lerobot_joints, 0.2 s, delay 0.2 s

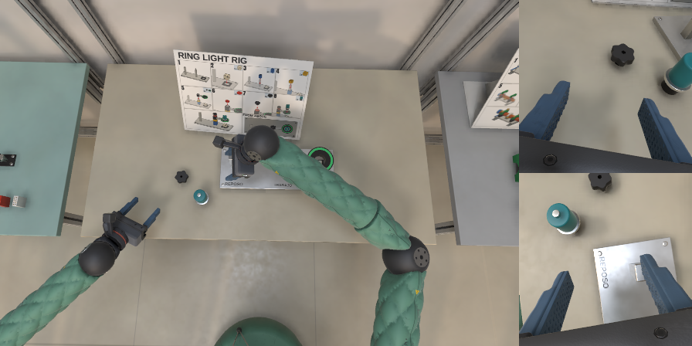R joints 86 18 -68 83 -84 86 -30, 849 122 176, -3 45 -89, 100 8 0, 68. L joints 80 83 -81 127 60 -39 -145, 725 385 97, 76 -34 -55, -40 -92 1, 70. Torso joints 533. Base. Camera 587 29 1106, 25 0 -97, 4 -100 1
{"right_j1.pos": 85.6, "right_j2.pos": 18.0, "right_j3.pos": -68.2, "right_j4.pos": 82.6, "right_j5.pos": -83.8, "right_j6.pos": 86.4, "right_j7.pos": -30.3, "right_grip.pos": 62, "left_j1.pos": 79.7, "left_j2.pos": 82.7, "left_j3.pos": -80.7, "left_j4.pos": 127.2, "left_j5.pos": 59.9, "left_j6.pos": -38.5, "left_j7.pos": -145.3, "left_grip.pos": 63, "t1.pos": 533.2, "forward.pos": 0.0, "left.pos": 0.0, "turn_left.pos": 0.0}

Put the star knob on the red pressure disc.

{"right_j1.pos": 89.0, "right_j2.pos": 7.3, "right_j3.pos": -74.4, "right_j4.pos": 72.9, "right_j5.pos": -86.2, "right_j6.pos": 93.1, "right_j7.pos": -42.0, "right_grip.pos": 62, "left_j1.pos": 79.7, "left_j2.pos": 82.7, "left_j3.pos": -80.7, "left_j4.pos": 127.3, "left_j5.pos": 59.9, "left_j6.pos": -38.6, "left_j7.pos": -145.2, "left_grip.pos": 63, "t1.pos": 533.2, "forward.pos": 0.0, "left.pos": 0.0, "turn_left.pos": 0.0}
